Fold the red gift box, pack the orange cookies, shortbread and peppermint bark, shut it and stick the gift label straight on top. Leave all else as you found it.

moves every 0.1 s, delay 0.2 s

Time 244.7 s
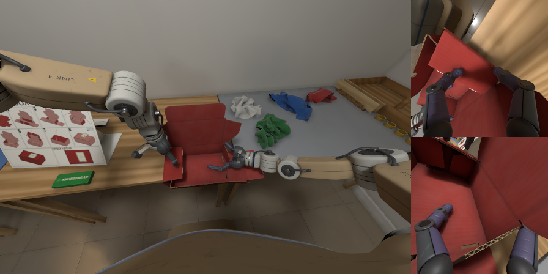C551 R508634335408524532519456588101t500441645i500558647e607578288 L461619320507599507421502561060t500536646i500459647e414522294 E493551

L498510493498469476500i500501500
Ri500499500 L499509496499479479500i500503500
L499505498500489487500i500505500
L500501500i500506500
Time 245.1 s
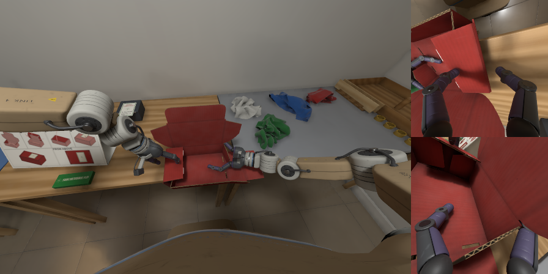C551 R508635335409525532519456588100t500442645i500558647e607579288 L460623318531594515405530508069t500539646i500453646e393533288 E493551

Li500507501
Rt500499501 Li500507501
L501500499t500498500
L508500497501499499500i500505500
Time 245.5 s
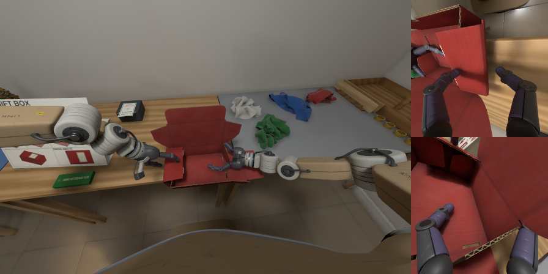C551 R508635335409525532519456588098t500443646i500558647e607579288 L461624318540590519409541499066t500539646i500456646e387538284 E493551

L516500496501498497500t500496500i500505500
Rt500498500 L520500497i500505500
L519500499500500501500t500497500i500505500
L514502501499499508500t500499500i500501500
